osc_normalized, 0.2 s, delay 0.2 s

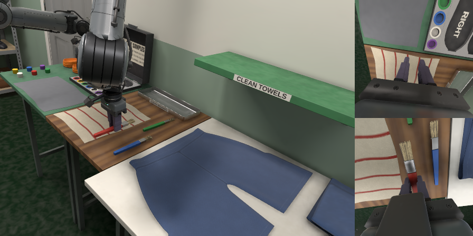R 113 -125 889, 9 0 -100, 0 -100 0, 20. L 209 228 970, 0 0 -100, 100 -2 0, 26. Base. Camera -375 -827 1426, 67 55 -49, 68 -72 12

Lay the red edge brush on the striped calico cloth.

[0.058, 0.225, -0.007, -0.004, -0.006, 0.470, 1.00, 0.000, 0.000, 0.000, 0.000, 0.000, 0.000, 0.45, 0.000, 0.000, 0.000]
